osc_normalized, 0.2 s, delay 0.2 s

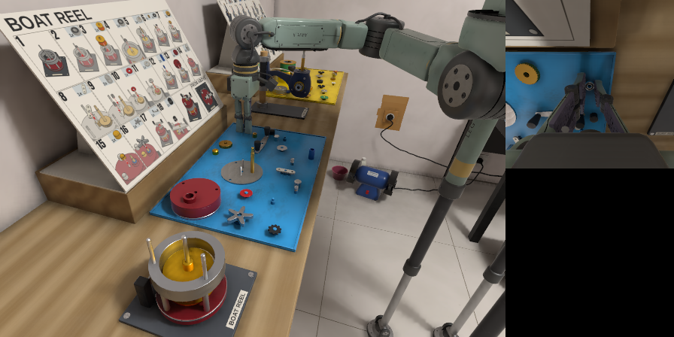R 652 -264 23, 0 0 -100, -25 -97 0, 14. Camera 586 512 387, 5 -84 -55, -100 -6 1

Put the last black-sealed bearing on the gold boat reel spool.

[0.005, 0.099, 0.191, 0.000, 0.000, 0.000, 1.00]
